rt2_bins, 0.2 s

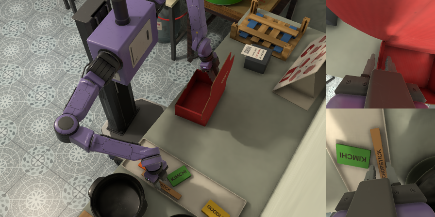R 458 -488 35, 14 -2 -99, -16 -99 0, 33. L 471 104 78, 41 0 -91, -2 -100 0, 32. Base. Camera 778 -924 1387, -29 48 -83, 89 45 -6

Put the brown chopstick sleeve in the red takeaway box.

0 128 128 128 128 128 128 167 128 128 128 128 128 128 169 128 128 128
